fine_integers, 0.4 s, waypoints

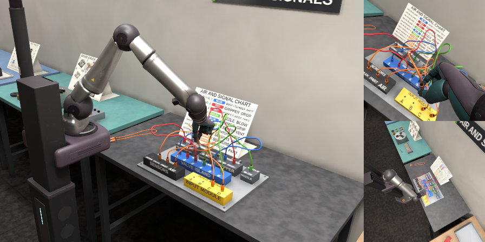R 399 -350 1057, -3 17 -99, 99 16 0, 1, tips 17 36 124, 16 60 125, 7 45 63, -11 43 56, -22 42 50. Base. Camera -658 -1202 1726, 68 61 -40, 67 -74 2
39901,-35001,105650,-19543,-22881,-1667,131,1654,3609,12404,1564,5954,12509,672,4525,6254,-1057,4284,5554,-2192,4228,5027,0,0,0

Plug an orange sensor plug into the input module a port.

40228,-34467,103692,-17779,-20381,-4792,0,1553,4809,12004,1768,4612,12017,669,4530,6275,-1014,4258,5580,-2206,4221,5000,-3,21,0
